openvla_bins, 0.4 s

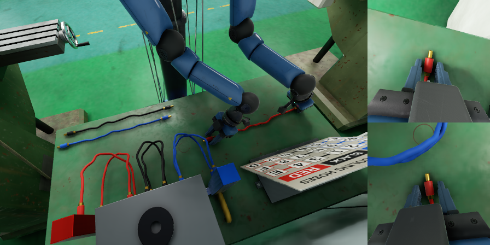R 118 66 706, -44 59 68, -34 -81 48, 36. L 536 -73 768, 50 27 82, 34 81 -48, 30. Base. Camera 667, -4 -50 -87

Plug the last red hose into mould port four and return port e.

128 128 128 128 128 128 1 128 128 128 128 128 128 1 128 128 128
